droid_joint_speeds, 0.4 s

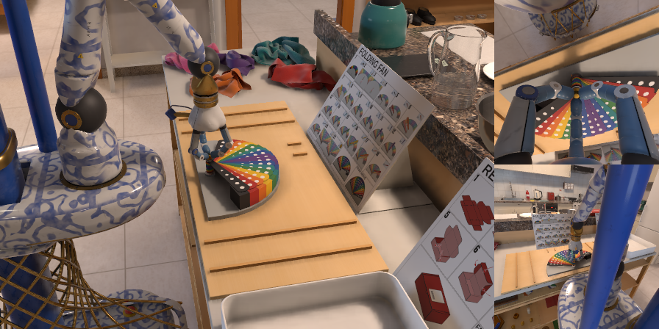R joints 22 7 24 139 -5 35 -34, 345 7 875, 0 0 -100, 77 64 0, 9, tips 0 -13 132, 12 6 132, -10 5 132. Torso joints 482. Base. Camera 216 -1170 1573, 16 84 -52, 98 -20 -2

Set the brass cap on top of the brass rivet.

[0.01, -0.04, 0.00, -0.01, 0.03, 0.04, -0.03, 1.00, 0.000, 0.004, -0.003, -0.005, -0.001, -0.004, 0.005, -0.002, -0.004, 0.000, 0.000, 0.000, 0.000]
